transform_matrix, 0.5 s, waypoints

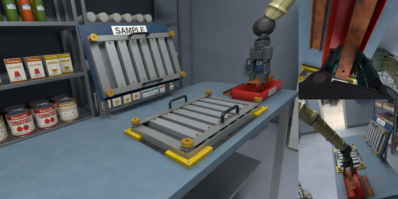R 555 -513 94, 1 1 -100, -94 33 -1, 39. Base. Camera 577 498 295, 48 -83 -29, -87 -48 -8
matrix: -0.333 -0.943 0.011 0.555 -0.943 0.333 0.008 -0.513 -0.011 -0.008 -1.000 0.094; gripper: 0.039
base: 0.000 0.000 0.000

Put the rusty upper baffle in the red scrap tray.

matrix: -0.347 -0.938 0.005 0.553 -0.938 0.347 -0.004 -0.524 0.002 -0.006 -1.000 0.094; gripper: 0.030
base: 0.000 0.000 -0.001
